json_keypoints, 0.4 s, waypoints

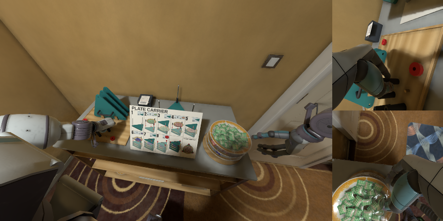R 540 -296 208, 16 69 -71, -15 -69 -71, 48, tips 22 24 153, 30 92 155, 6 93 154. L 393 591 51, 16 49 -85, -95 30 0, 3, tips 21 -40 153, 24 -73 155, 9 -54 90. Base. Head 22 46. Camera 119 30 709, 65 26 -72, 37 -93 0
{"right": {"points": [520.7, -378.5, 293.4, 545.3, -272.5, 232.4, 535.2, -319.7, 184.3], "thumb": [21.5, 23.7, 153.0], "index": [29.7, 92.0, 154.7], "middle": [6.0, 92.5, 154.3]}, "left": {"points": [373.6, 531.4, 153.9, 381.7, 594.2, 51.3, 403.5, 587.3, 51.3], "thumb": [21.3, -40.0, 153.2], "index": [24.0, -72.8, 154.7], "middle": [8.8, -53.7, 89.9]}, "base": [0.0, 0.0, 0.000], "head": [0.384, 0.798]}

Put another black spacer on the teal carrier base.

{"right": {"points": [520.6, -378.5, 293.5, 545.3, -272.5, 232.5, 535.2, -319.6, 184.5], "thumb": [21.6, 23.4, 153.1], "index": [30.2, 92.1, 154.7], "middle": [6.0, 92.9, 154.3]}, "left": {"points": [380.1, 526.6, 192.9, 388.1, 589.0, 90.2, 407.3, 583.3, 90.2], "thumb": [22.3, -49.2, 150.3], "index": [24.9, -64.8, 152.0], "middle": [8.8, -53.6, 83.7]}, "base": [-0.1, 0.1, 0.000]}
